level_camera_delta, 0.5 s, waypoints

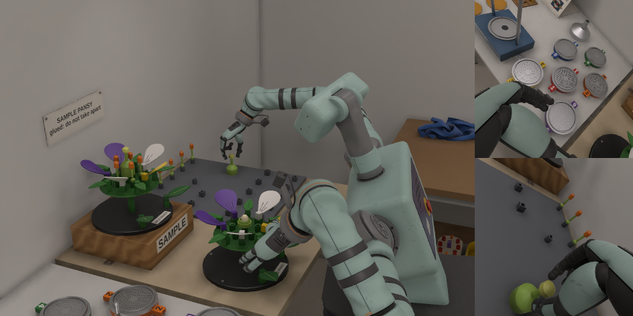R -43 841 1917, 0 100 0, -94 0 -35, 18, tips 12 18 105, 12 60 106, 5 37 62. L 26 641 1041, -17 48 86, 64 -62 46, 81, tips 13 10 103, 18 -89 104, 3 -89 105. Base. Camera 1680, -1 41 91, 100 3 0

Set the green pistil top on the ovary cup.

R499500499500500500489t500507500i500493500m500500500 L500500500 B500500500
